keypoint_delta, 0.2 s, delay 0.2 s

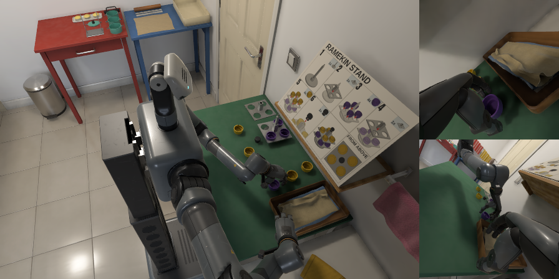R 260 1052 411, 14 96 23, 10 -25 96, 58, tips 17 10 124, 27 84 125, 6 84 124, -16 84 121. L 286 1115 659, 1 100 1, -96 1 -27, 65, tips 17 -6 124, 27 -87 125, 6 -87 125, -16 -88 121. Base. Camera 1148, -1 77 64, 100 1 0

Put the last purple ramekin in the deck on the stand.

R500500500500501496500499505t500500500i500500500m500500500r500500500 L500500500514499504486500496t500490500i500509500m500507500r500506500 B500500500
